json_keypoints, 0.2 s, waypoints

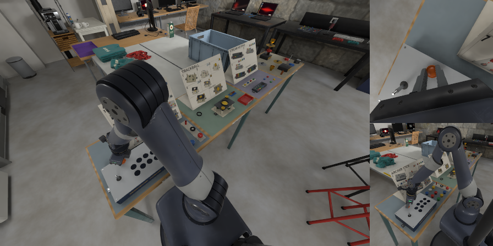R 423 247 73, 19 26 -95, 81 -59 0, 23. Camera 6 114 712, 55 -33 -76, -51 -86 0
{"arm": {"points": [400.4, 216.5, 186.7, 405.2, 260.1, 73.0, 440.1, 234.8, 72.9]}}

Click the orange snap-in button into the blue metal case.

{"arm": {"points": [400.5, 217.9, 187.2, 408.3, 258.2, 73.0, 437.1, 236.8, 73.1]}}
